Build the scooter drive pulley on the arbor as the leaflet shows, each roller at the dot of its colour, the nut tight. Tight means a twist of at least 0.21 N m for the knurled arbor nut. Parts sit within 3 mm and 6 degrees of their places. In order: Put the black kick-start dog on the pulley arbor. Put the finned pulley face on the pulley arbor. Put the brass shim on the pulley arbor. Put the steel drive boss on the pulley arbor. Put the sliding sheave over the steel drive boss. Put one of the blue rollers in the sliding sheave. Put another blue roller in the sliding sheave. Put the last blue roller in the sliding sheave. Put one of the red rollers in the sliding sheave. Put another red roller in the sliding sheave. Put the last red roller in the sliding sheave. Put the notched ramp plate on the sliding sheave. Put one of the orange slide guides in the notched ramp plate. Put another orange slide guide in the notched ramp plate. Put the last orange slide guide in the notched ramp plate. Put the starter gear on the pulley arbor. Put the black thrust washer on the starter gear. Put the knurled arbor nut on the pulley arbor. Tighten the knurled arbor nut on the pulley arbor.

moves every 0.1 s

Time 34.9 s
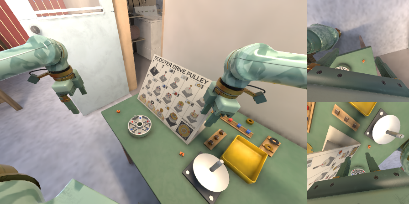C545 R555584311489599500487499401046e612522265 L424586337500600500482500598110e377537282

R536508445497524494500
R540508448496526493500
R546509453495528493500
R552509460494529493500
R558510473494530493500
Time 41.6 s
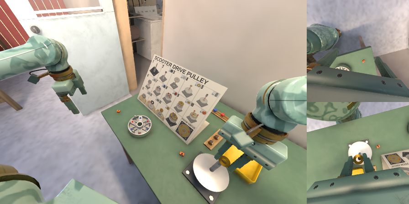C545 R555585278480597483435500576029e620504248 L424586337500600500482500598110e377537282

hold
R500502501
R500504502
R500503501
R500502501
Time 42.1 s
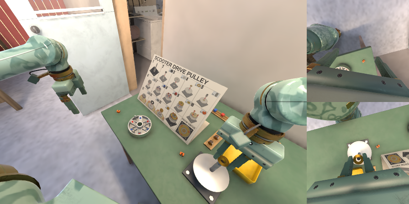C545 R555587278480597483435500576029e620505248 L424586337500600500482500598110e377537282

R500502500
R499503500
R499505499
R500506500
R500508500
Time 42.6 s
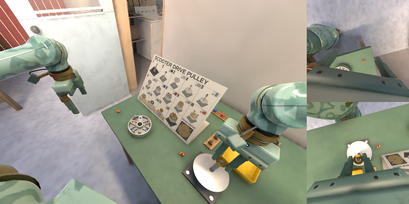C545 R555589278480597483435500576029e619506250 L424586337500600500482500598110e377537282

R500511500
R500514499
R500517499
R500523500
R499529500500501501500
